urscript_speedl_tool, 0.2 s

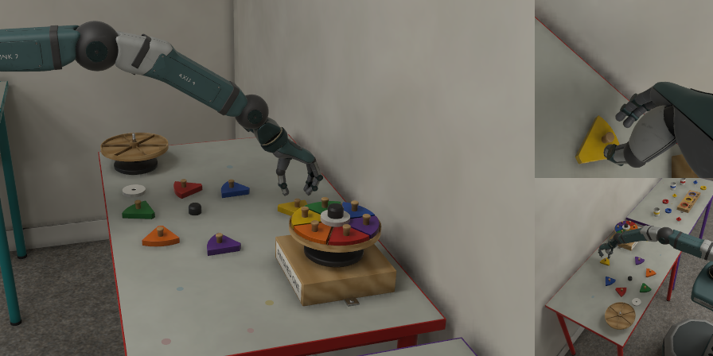R 73 700 1489, 0 100 0, 97 0 24, 38, tips 15 21 124, 24 73 126, 6 74 125. Base. Camera 761, 0 41 91, 100 0 0

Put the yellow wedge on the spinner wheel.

speedl(in_tool([-0.001, 0.001, 0.044, 0.00, 0.00, 0.00]), a=5)
rq_move(206)
set_thumb([-0.001, 0.055, -0.001])
set_index([0.000, -0.062, 0.000])
set_middle([0.000, -0.060, 0.000])
set_base([0.000, 0.000, 0.00])
